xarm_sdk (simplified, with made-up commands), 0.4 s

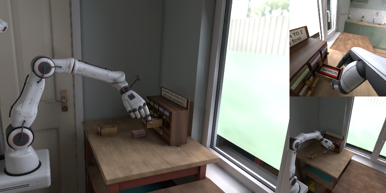R 724 -51 137, 47 -1 -88, -2 -100 0, 29, tips 21 31 176, 21 100 178, 9 64 90, -15 60 80, -31 60 72. Base. Camera 192 -1229 600, 39 89 -25, 92 -39 3
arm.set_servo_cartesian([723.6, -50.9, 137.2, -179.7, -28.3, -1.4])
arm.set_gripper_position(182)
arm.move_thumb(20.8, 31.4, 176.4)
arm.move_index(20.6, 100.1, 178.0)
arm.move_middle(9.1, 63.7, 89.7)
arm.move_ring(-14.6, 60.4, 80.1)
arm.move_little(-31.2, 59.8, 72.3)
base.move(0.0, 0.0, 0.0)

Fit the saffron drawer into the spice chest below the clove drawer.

arm.set_servo_cartesian([733.9, -50.8, 136.6, -179.9, -28.9, -1.3])
arm.set_gripper_position(88)
arm.move_thumb(23.3, 60.3, 169.4)
arm.move_index(24.3, 72.4, 171.0)
arm.move_middle(9.1, 63.8, 89.7)
arm.move_ring(-14.9, 60.7, 79.9)
arm.move_little(-30.5, 59.7, 72.1)
